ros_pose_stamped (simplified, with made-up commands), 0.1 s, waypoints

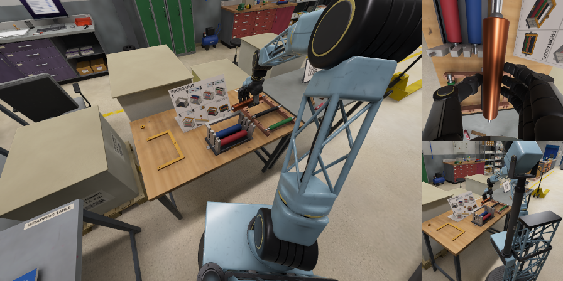R 782 12 210, 19 4 -98, 83 52 18, 36, tips 0 -31 175, 30 29 177, 0 28 178, -30 28 178. Base. Head 3 52. Camera 16 207 769, 62 3 -79, 5 -100 0
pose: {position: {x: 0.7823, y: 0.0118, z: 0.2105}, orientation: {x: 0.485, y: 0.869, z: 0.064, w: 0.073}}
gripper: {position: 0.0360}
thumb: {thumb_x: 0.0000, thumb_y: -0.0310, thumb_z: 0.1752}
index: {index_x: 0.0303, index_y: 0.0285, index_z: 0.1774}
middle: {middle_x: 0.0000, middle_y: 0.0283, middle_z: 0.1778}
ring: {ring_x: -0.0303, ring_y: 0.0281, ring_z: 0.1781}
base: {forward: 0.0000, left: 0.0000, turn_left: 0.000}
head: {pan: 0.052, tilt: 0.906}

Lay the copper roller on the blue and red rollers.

pose: {position: {x: 0.7147, y: 0.0578, z: 0.2153}, orientation: {x: 0.485, y: 0.871, z: 0.038, w: 0.064}}
gripper: {position: 0.0217}
thumb: {thumb_x: 0.0000, thumb_y: -0.0015, thumb_z: 0.1639}
index: {index_x: 0.0303, index_y: 0.0126, index_z: 0.1725}
middle: {middle_x: 0.0000, middle_y: 0.0115, middle_z: 0.1727}
ring: {ring_x: -0.0303, ring_y: 0.0112, ring_z: 0.1730}
base: {forward: -0.0003, left: 0.0000, turn_left: -0.001}
head: {pan: 0.058, tilt: 0.909}
